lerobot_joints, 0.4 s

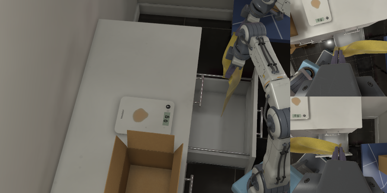R joints -8 14 74 9 74 -30, 749 -79 683, 28 19 -94, 60 -80 2, 2. L joints -24 2 88 -10 84 61, 629 79 683, 17 12 -98, 60 -80 1, 2. Torso joints 528. Camera 32 790 1990, 46 -27 -85, -59 -81 -6
{"right_j1.pos": -8.4, "right_j2.pos": 14.3, "right_j3.pos": 73.5, "right_j4.pos": 9.0, "right_j5.pos": 74.4, "right_j6.pos": -30.0, "right_grip.pos": 2, "left_j1.pos": -23.7, "left_j2.pos": 1.6, "left_j3.pos": 88.0, "left_j4.pos": -10.3, "left_j5.pos": 84.1, "left_j6.pos": 61.3, "left_grip.pos": 2, "t1.pos": 527.8}

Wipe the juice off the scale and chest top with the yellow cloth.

{"right_j1.pos": -13.5, "right_j2.pos": 16.3, "right_j3.pos": 73.5, "right_j4.pos": 7.6, "right_j5.pos": 72.5, "right_j6.pos": -22.0, "right_grip.pos": 0, "left_j1.pos": -16.1, "left_j2.pos": 0.7, "left_j3.pos": 91.9, "left_j4.pos": -9.8, "left_j5.pos": 80.3, "left_j6.pos": 51.4, "left_grip.pos": 0, "t1.pos": 527.8}
